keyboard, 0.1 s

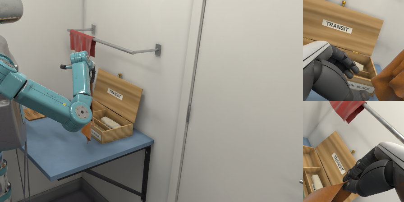R -256 494 1501, 6 93 37, 16 -37 91, 0, tips 15 40 125, 22 49 125, 4 47 126. L -382 700 1566, 80 48 -36, -46 9 -89, 37, tips 15 -21 124, 21 -72 125, 4 -72 125. Base. Camera 1675, 3 36 93, 100 -9 0

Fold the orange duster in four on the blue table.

R> w1 q2 L> a1 s1 k1 q1 x1
